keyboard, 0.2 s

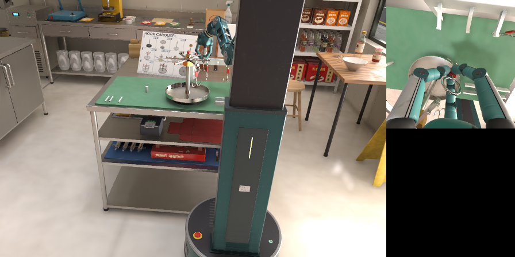R 79 545 1824, -7 99 14, 88 12 -45, 4, tips 0 -10 150, 9 5 150, -9 5 150. Base. Camera 1558, 2 49 87, 100 -4 0

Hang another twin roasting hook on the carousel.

> a8 r2 s14 e1 x4 index -1 1 0
